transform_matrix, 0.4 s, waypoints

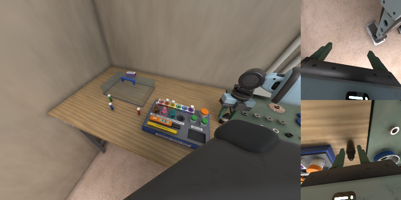R 277 -513 847, -12 12 -98, -68 -73 -1, 38. L 1 290 350, 33 -2 -94, -63 -75 -21, 110. Base. Camera 200 -39 1269, 62 -33 -71, -48 -88 0
right matrix: 0.722 -0.681 -0.123 0.277 -0.670 -0.732 0.124 -0.513 -0.175 -0.007 -0.985 0.847; gripper: 0.038
left matrix: 0.702 -0.629 0.334 0.001 -0.661 -0.750 -0.022 0.290 0.264 -0.205 -0.942 0.350; gripper: 0.110
base: 0.000 0.000 0.000

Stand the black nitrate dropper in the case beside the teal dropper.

right matrix: 0.721 -0.681 -0.123 0.277 -0.670 -0.732 0.125 -0.512 -0.175 -0.007 -0.985 0.855; gripper: 0.022
